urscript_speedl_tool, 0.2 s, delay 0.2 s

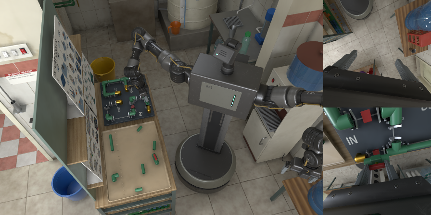R -159 1438 1136, 20 98 4, -22 0 98, 43. L 583 1151 430, 0 100 0, 92 0 -38, 110. Camera 1549, -3 81 59, 100 3 0

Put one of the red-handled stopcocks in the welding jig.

speedl(in_tool([0.009, 0.000, 0.041, 0.00, 0.00, 0.00]), a=5) # right
rq_move(182) # right
speedl(in_tool([0.000, 0.000, 0.000, 0.00, 0.00, 0.00]), a=5) # left
rq_move(0) # left
